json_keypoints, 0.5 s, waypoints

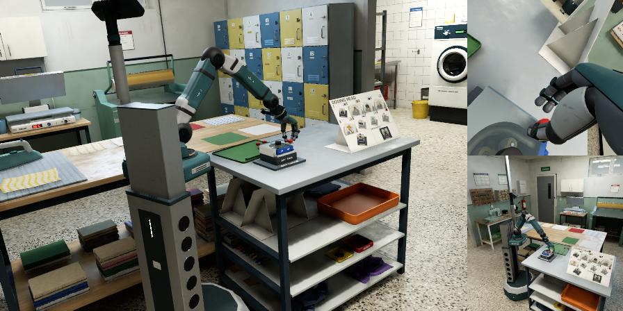R 603 -218 115, -1 0 -100, 92 -39 0, 27, tips 13 23 125, 24 65 125, 6 66 125. Base. Camera -1037 -1169 624, 74 60 -29, 61 -79 -8
{"arm": {"points": [603.5, -218.0, 235.3, 581.1, -208.9, 115.4, 624.7, -227.6, 115.2], "thumb": [13.4, 22.8, 124.9], "index": [23.7, 65.0, 125.4], "middle": [6.2, 65.5, 125.3]}, "base": [0.0, 0.0, 0.000]}

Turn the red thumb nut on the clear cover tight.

{"arm": {"points": [567.3, -240.5, 234.4, 548.8, -231.2, 114.4, 586.0, -249.8, 114.4], "thumb": [15.0, 28.5, 124.1], "index": [23.1, 65.2, 125.4], "middle": [6.8, 64.5, 125.4]}, "base": [0.5, 0.0, 0.001]}
